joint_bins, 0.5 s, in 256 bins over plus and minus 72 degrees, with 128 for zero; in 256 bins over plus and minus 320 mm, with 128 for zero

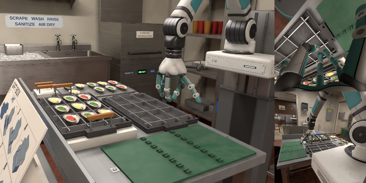R joints -6 28 112 0 40 15, 546 50 105, 0 0 -100, 99 -15 0, 15, tips 0 -14 146, 111 -36 129, 10 13 147, -10 13 147, -111 -36 130. Torso joints 769. Base. Camera 1217 712 377, -59 -76 -26, -80 60 3

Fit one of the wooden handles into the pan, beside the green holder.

128 129 128 129 127 125 24 128 128 128 128 128 128 128 128 128 128 128 128 128 128 128 128 128 128 128
